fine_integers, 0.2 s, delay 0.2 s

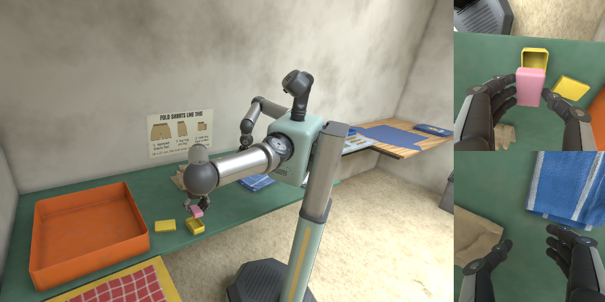R 375 -108 93, 17 0 -99, -99 1 -17, 57, tips 0 -38 145, 23 37 147, 0 37 147, -23 36 147. L 364 322 105, 13 -8 -99, 46 89 -1, 41, tips 0 29 145, 23 -29 147, 0 -29 147, -23 -29 146. Base. Camera -187 1069 830, 44 -80 -42, -86 -51 7
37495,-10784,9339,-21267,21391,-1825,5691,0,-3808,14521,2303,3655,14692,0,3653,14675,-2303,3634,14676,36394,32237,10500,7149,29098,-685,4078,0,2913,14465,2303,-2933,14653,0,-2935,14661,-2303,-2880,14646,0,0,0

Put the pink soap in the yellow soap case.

37483,-10800,9340,-21262,21392,-1807,5787,0,-3765,14520,2303,3636,14688,0,3742,14676,-2303,3669,14680,35817,33253,8042,7026,29206,-622,2598,0,1421,13972,2303,-1959,14454,0,-1965,14460,-2303,-1962,14459,-10,-7,1
